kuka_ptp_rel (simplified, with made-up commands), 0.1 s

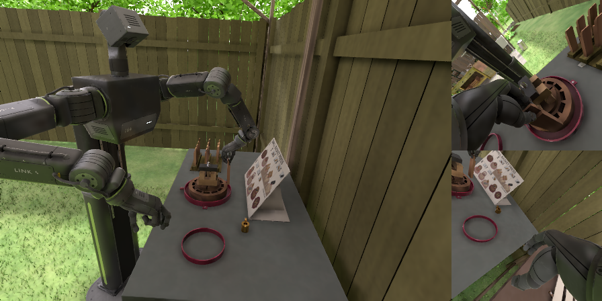R joints 93 90 -104 119 95 -44 -16, 433 -331 300, 0 1 -100, 76 65 1, 50, tips 13 8 105, 20 70 105, 5 71 105, -8 33 55, -17 32 50. L joints 107 -8 147 92 41 70 -26, 390 313 199, 0 0 -100, 93 37 0, 4, tips 13 -31 105, 20 -47 106, 5 -47 106, -8 -35 50, -18 -34 45. Torso joints 853. Base. Camera 773 -697 715, -34 86 -39, 92 39 5

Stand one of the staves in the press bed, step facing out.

R: PTP_REL {A1 -0.02, A2 -0.04, A3 -0.02, A4 -0.08, A5 0.05, A6 0.02, A7 -0.06}
R: GRIP(49.6)
L: PTP_REL {A1 0.02, A2 -0.21, A3 0.05, A4 0.29, A5 0.06, A6 -0.20, A7 -0.13}
L: GRIP(0.0)
